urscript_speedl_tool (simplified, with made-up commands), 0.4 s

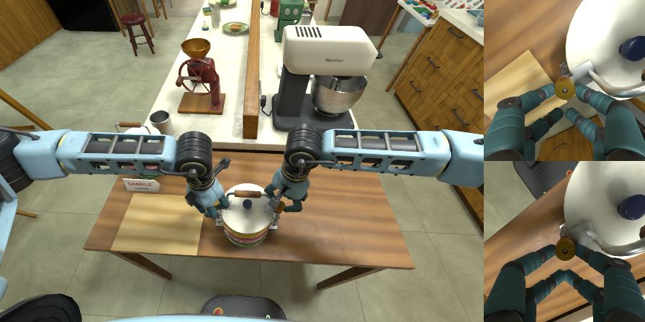R 117 518 258, 0 100 0, -80 0 60, 19, tips 19 -16 131, 19 19 131, -19 5 127, -19 -5 127. L -87 518 239, 0 100 0, 80 0 -60, 21, tips 19 19 131, 19 -18 130, -19 -9 129, -19 9 129. Base. Head 4 53. Camera 683, 0 80 60, 100 0 0

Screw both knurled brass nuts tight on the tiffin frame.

right: speedl(in_tool([0.003, -0.012, 0.000, 0.00, 0.00, 0.64]), a=5)
right: rq_move(247)
right: set_thumb([0.000, 0.012, -0.009])
right: set_index([0.000, -0.015, -0.016])
right: set_middle([0.000, -0.012, -0.011])
right: set_ring([0.000, 0.012, -0.011])
left: speedl(in_tool([0.003, -0.015, 0.000, 0.00, -0.01, 0.85]), a=5)
left: rq_move(247)
left: set_thumb([0.000, -0.045, -0.027])
left: set_index([0.000, 0.059, -0.050])
left: set_middle([0.000, 0.055, -0.046])
left: set_ring([0.000, -0.055, -0.046])
set_base([0.000, 0.000, 0.000])
set_head([0.00, 0.00])
